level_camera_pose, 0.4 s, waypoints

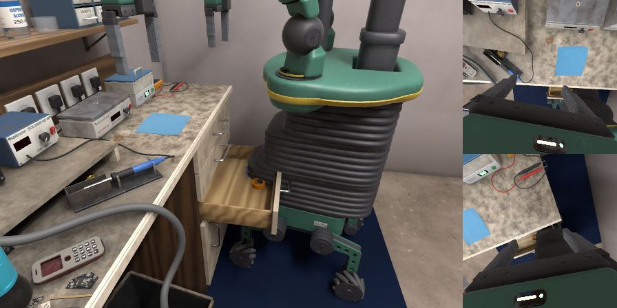R -49 174 1082, 0 100 0, 36 0 93, 110. L -206 147 647, 0 100 0, 36 0 93, 110. Base. Camera 713, -1 52 86, 100 2 0
R488544520500600500536500593110 L448537412500600500536500593110 B500500500

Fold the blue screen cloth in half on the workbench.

R488543520500600500536500593110 L449537412500600500536500593110 B470565553
